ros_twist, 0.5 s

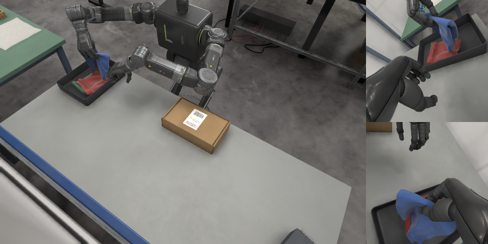R 439 -281 1028, -24 3 -97, 75 64 -16, 0, tips 20 41 125, 20 56 127, 8 49 127, -12 44 120, -28 49 109. L 480 -62 1011, 3 -10 -99, -31 95 -11, 40, tips 15 -19 124, 20 -74 126, 4 -74 125, -12 -75 122, -27 -77 109. Base. Camera 1081 671 1883, -51 -31 -80, -55 83 3

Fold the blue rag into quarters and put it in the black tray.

right_twist: {linear: {x: -0.002, y: 0.000, z: -0.016}, angular: {x: -0.02, y: 0.01, z: 0.00}}
right_gripper: {position: 0.000}
right_thumb: {thumb_x: 0.000, thumb_y: 0.000, thumb_z: 0.000}
right_index: {index_x: 0.000, index_y: 0.000, index_z: 0.000}
right_middle: {middle_x: 0.000, middle_y: 0.000, middle_z: 0.000}
right_ring: {ring_x: 0.000, ring_y: 0.000, ring_z: 0.000}
right_little: {little_x: 0.000, little_y: 0.000, little_z: 0.000}
left_twist: {linear: {x: 0.000, y: -0.013, z: -0.012}, angular: {x: 0.00, y: 0.00, z: 0.00}}
left_gripper: {position: 0.040}
left_thumb: {thumb_x: 0.000, thumb_y: 0.000, thumb_z: 0.000}
left_index: {index_x: 0.000, index_y: 0.000, index_z: 0.000}
left_middle: {middle_x: 0.000, middle_y: 0.000, middle_z: 0.000}
left_ring: {ring_x: 0.000, ring_y: 0.000, ring_z: 0.000}
left_little: {little_x: 0.000, little_y: 0.000, little_z: 0.000}
cmd_vel: {linear: {x: 0.000, y: 0.000}, angular: {z: 0.000}}
